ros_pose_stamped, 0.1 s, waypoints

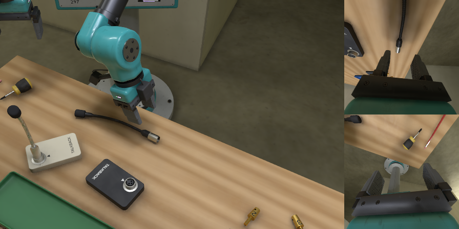R 625 -233 994, 0 0 -100, 0 -100 0, 94. L 816 69 889, 12 24 -96, -79 61 5, 50. Camera 1402 61 1557, -64 10 -76, 9 99 4
right_pose: {position: {x: 0.6255, y: -0.2328, z: 0.9941}, orientation: {x: -1.000, y: 0.000, z: 0.000, w: 0.000}}
right_gripper: {position: 0.0940}
left_pose: {position: {x: 0.8156, y: 0.0691, z: 0.8888}, orientation: {x: -0.434, y: 0.891, z: 0.083, w: 0.109}}
left_gripper: {position: 0.0505}

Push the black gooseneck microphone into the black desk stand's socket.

right_pose: {position: {x: 0.6255, y: -0.2327, z: 0.9941}, orientation: {x: -1.000, y: 0.000, z: 0.000, w: 0.000}}
left_pose: {position: {x: 0.8206, y: 0.0687, z: 0.8788}, orientation: {x: -0.434, y: 0.890, z: 0.081, w: 0.110}}
left_gripper: {position: 0.0315}
